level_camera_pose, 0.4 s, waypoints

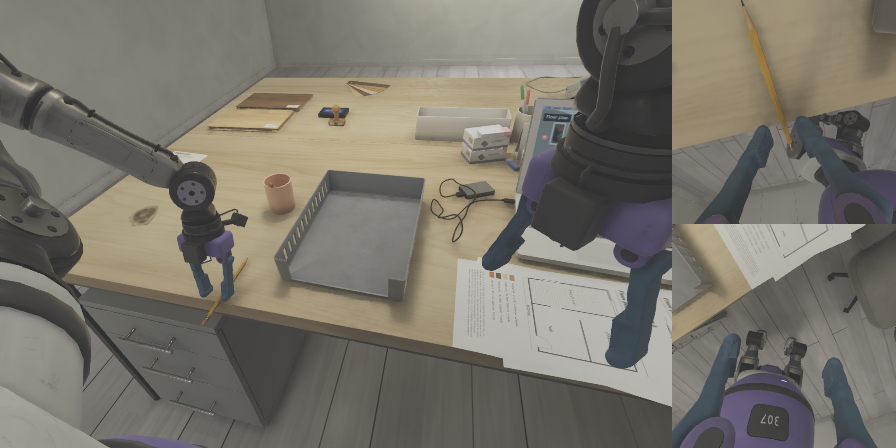R 165 242 189, 0 100 0, 49 0 -87, 100. L -268 488 436, -6 97 -22, 96 0 -27, 30. Camera 519, -5 62 78, 100 8 0
R541561297500600500549500413100 L433622359494597478596500473030

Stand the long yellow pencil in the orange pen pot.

L431622352490593465596500473030
